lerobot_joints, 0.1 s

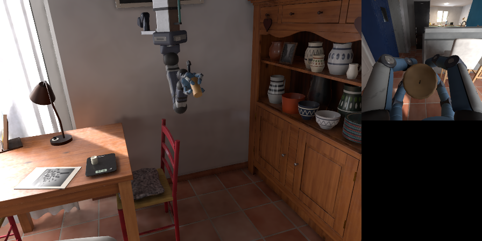R joints -142 27 132 -1 -72 136, -442 348 461, -79 62 -4, 46 53 -71, 39, tips 0 -23 143, 21 -1 142, 6 32 144, -33 -6 145. Torso joints 412. Base. Camera -1176 1401 788, 58 -73 -37, -79 -61 -6
{"j1.pos": -141.6, "j2.pos": 27.4, "j3.pos": 132.4, "j4.pos": -0.9, "j5.pos": -72.3, "j6.pos": 136.0, "grip.pos": 26, "thumb_x.pos": 0.0, "thumb_y.pos": -23.3, "thumb_z.pos": 142.6, "index_x.pos": 21.3, "index_y.pos": -1.1, "index_z.pos": 141.9, "middle_x.pos": 5.6, "middle_y.pos": 31.6, "middle_z.pos": 144.3, "ring_x.pos": -32.6, "ring_y.pos": -5.9, "ring_z.pos": 144.8, "t1.pos": 412.4, "forward.pos": 0.0, "left.pos": 0.0, "turn_left.pos": 0.0}

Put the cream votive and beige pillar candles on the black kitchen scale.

{"j1.pos": -141.2, "j2.pos": 27.5, "j3.pos": 131.9, "j4.pos": -0.7, "j5.pos": -72.6, "j6.pos": 135.9, "grip.pos": 16, "thumb_x.pos": 0.0, "thumb_y.pos": -22.2, "thumb_z.pos": 141.8, "index_x.pos": 18.2, "index_y.pos": -1.1, "index_z.pos": 140.8, "middle_x.pos": -5.3, "middle_y.pos": 16.4, "middle_z.pos": 138.3, "ring_x.pos": -15.4, "ring_y.pos": 4.4, "ring_z.pos": 138.7, "t1.pos": 412.5, "forward.pos": 0.0, "left.pos": 0.0, "turn_left.pos": 0.0}
